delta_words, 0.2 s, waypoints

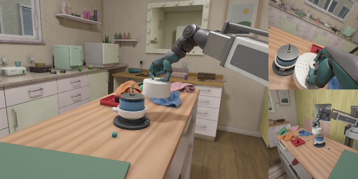R 101 130 756, -16 97 -20, -80 -1 60, 6, tips 18 28 105, 18 67 105, 7 31 72, -8 28 66, -17 30 58. Base. Camera 284, 1 22 98, 100 -3 0

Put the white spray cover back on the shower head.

R left 29 up 44 near 22 cw 1 close 6t501510496i502491497m500500499r500500497l500500500 B500500500
